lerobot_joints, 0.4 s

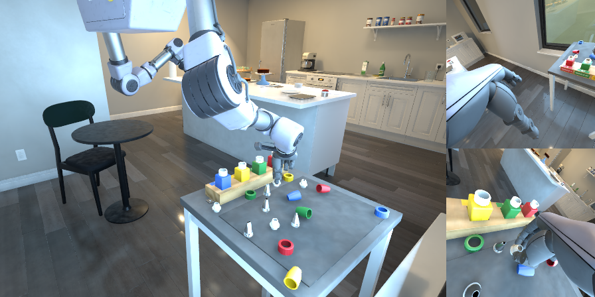R joints -35 30 107 45 -36 -31, 259 -364 928, 0 0 -100, 88 47 0, 13, tips 15 32 124, 22 61 125, 5 59 126, -11 40 60, -27 37 55. L joints 9 12 114 48 -95 -16, 460 194 1146, -18 -26 -95, -77 64 -3, 96, tips 15 12 123, 26 -105 124, 5 -106 125, -16 -106 122, -40 -102 103. Torso joints 713. Base. Camera -470 -720 1347, 72 59 -37, 63 -77 1
{"right_j1.pos": -35.2, "right_j2.pos": 30.3, "right_j3.pos": 106.9, "right_j4.pos": 45.4, "right_j5.pos": -35.9, "right_j6.pos": -31.3, "right_grip.pos": 13, "right_thumb_x.pos": 14.9, "right_thumb_y.pos": 32.2, "right_thumb_z.pos": 124.2, "right_index_x.pos": 21.7, "right_index_y.pos": 61.1, "right_index_z.pos": 125.3, "right_middle_x.pos": 5.0, "right_middle_y.pos": 59.3, "right_middle_z.pos": 125.7, "right_ring_x.pos": -11.4, "right_ring_y.pos": 40.0, "right_ring_z.pos": 59.7, "right_little_x.pos": -27.1, "right_little_y.pos": 37.5, "right_little_z.pos": 54.5, "left_j1.pos": 9.4, "left_j2.pos": 12.0, "left_j3.pos": 114.2, "left_j4.pos": 48.5, "left_j5.pos": -94.8, "left_j6.pos": -16.3, "left_grip.pos": 100, "left_thumb_x.pos": 15.0, "left_thumb_y.pos": 12.0, "left_thumb_z.pos": 123.1, "left_index_x.pos": 25.9, "left_index_y.pos": -105.4, "left_index_z.pos": 124.4, "left_middle_x.pos": 5.0, "left_middle_y.pos": -106.2, "left_middle_z.pos": 125.3, "left_ring_x.pos": -16.1, "left_ring_y.pos": -106.3, "left_ring_z.pos": 121.7, "left_little_x.pos": -39.7, "left_little_y.pos": -102.0, "left_little_z.pos": 103.2, "t1.pos": 712.9, "forward.pos": 0.0, "left.pos": 0.0, "turn_left.pos": 0.0}

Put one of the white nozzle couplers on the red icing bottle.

{"right_j1.pos": -24.0, "right_j2.pos": 22.0, "right_j3.pos": 111.1, "right_j4.pos": 35.4, "right_j5.pos": -51.6, "right_j6.pos": -26.1, "right_grip.pos": 0, "right_thumb_x.pos": 15.9, "right_thumb_y.pos": 44.2, "right_thumb_z.pos": 121.2, "right_index_x.pos": 21.7, "right_index_y.pos": 57.0, "right_index_z.pos": 124.0, "right_middle_x.pos": 5.0, "right_middle_y.pos": 52.1, "right_middle_z.pos": 122.7, "right_ring_x.pos": -11.4, "right_ring_y.pos": 41.0, "right_ring_z.pos": 56.9, "right_little_x.pos": -27.2, "right_little_y.pos": 38.7, "right_little_z.pos": 51.5, "left_j1.pos": 9.5, "left_j2.pos": 12.0, "left_j3.pos": 114.2, "left_j4.pos": 48.5, "left_j5.pos": -94.8, "left_j6.pos": -16.3, "left_grip.pos": 100, "left_thumb_x.pos": 15.0, "left_thumb_y.pos": 12.0, "left_thumb_z.pos": 123.1, "left_index_x.pos": 25.9, "left_index_y.pos": -105.4, "left_index_z.pos": 124.4, "left_middle_x.pos": 5.0, "left_middle_y.pos": -106.2, "left_middle_z.pos": 125.3, "left_ring_x.pos": -16.1, "left_ring_y.pos": -106.3, "left_ring_z.pos": 121.7, "left_little_x.pos": -39.7, "left_little_y.pos": -102.0, "left_little_z.pos": 103.2, "t1.pos": 712.9, "forward.pos": 0.1, "left.pos": 0.1, "turn_left.pos": 0.0}
